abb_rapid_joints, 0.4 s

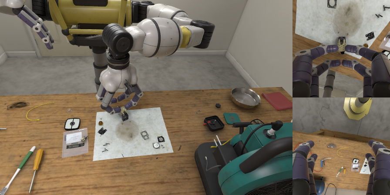R joints 129 40 -95 106 -56 100 146, 549 -238 1170, 0 0 -100, -21 98 0, 202, tips 29 -117 235, 29 116 235, -29 116 235, -29 -116 235. L joints 96 30 -83 92 -83 100 0, 717 185 945, -3 -2 -100, 47 -88 0, 20, tips 29 24 211, 29 -22 211, -29 -14 208, -29 14 207. Torso joints 528. Camera 1317 226 1561, -73 10 -68, 8 100 5
T_ROB_R: MoveAbsJ [128.7,39.7,-95.2,105.9,-56.1,100.4,145.7], vmax, fine, tool0;
T_ROB_R: g_MoveTo 201.7;
T_ROB_R: Set_thumb [29.5,-116.6,234.7];
T_ROB_R: Set_index [29.5,116.4,234.7];
T_ROB_R: Set_middle [-29.5,116.4,234.7];
T_ROB_R: Set_ring [-29.5,-116.4,234.7];
T_ROB_L: MoveAbsJ [96.0,30.5,-82.8,91.7,-82.8,99.8,0.2], vmax, fine, tool0;
T_ROB_L: g_MoveTo 20.1;
T_ROB_L: Set_thumb [29.5,24.0,211.2];
T_ROB_L: Set_index [29.5,-21.7,211.4];
T_ROB_L: Set_middle [-29.5,-13.5,207.7];
T_ROB_L: Set_ring [-29.5,14.5,207.5];
Set_torso [527.9];

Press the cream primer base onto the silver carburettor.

T_ROB_L: MoveAbsJ [95.9,30.5,-82.9,91.7,-83.0,99.6,0.3], vmax, fine, tool0;
T_ROB_L: g_MoveTo 5.6;
T_ROB_L: Set_thumb [29.5,19.0,208.3];
T_ROB_L: Set_index [29.5,-12.7,207.4];
T_ROB_L: Set_middle [-29.5,-13.3,207.4];
T_ROB_L: Set_ring [-29.5,14.6,207.4];
